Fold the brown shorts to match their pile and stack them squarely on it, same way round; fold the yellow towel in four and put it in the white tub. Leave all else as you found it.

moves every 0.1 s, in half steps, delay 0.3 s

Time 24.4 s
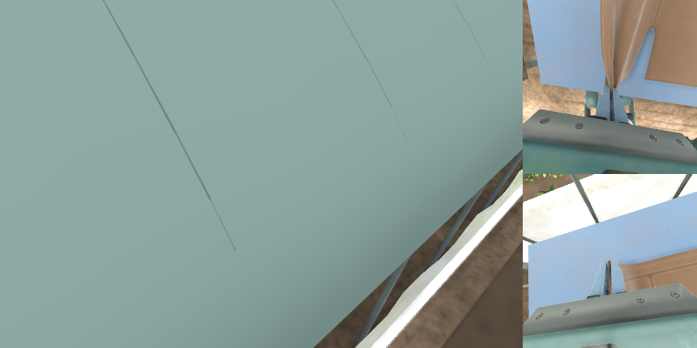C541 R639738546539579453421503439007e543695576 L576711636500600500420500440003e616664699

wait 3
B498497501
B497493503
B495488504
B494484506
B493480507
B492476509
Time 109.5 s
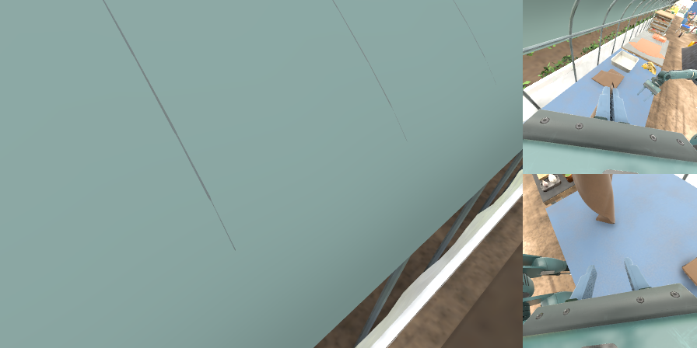C541 R514713571567571523533500406050e405665576 L604623604461543418410500543003e620647706

hold
hold
hold
hold
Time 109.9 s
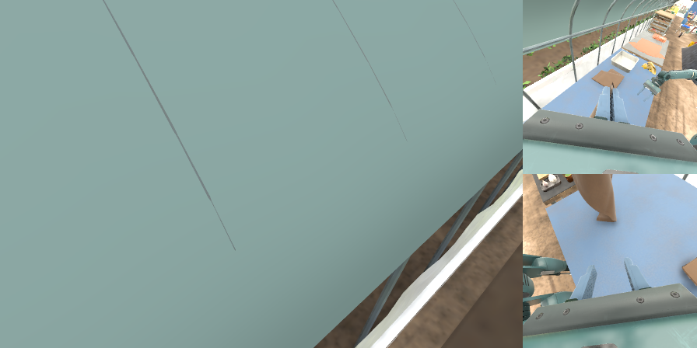C541 R514713571567571524533500406050e405665576 L604623604461543418410500543003e620647706

hold
hold
hold
hold
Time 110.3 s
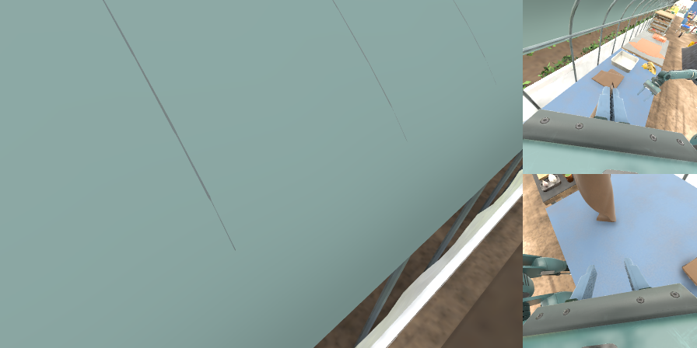C541 R514713571567571524533500406050e405665576 L604623604461543418410500543003e620647706

hold
hold
hold
hold
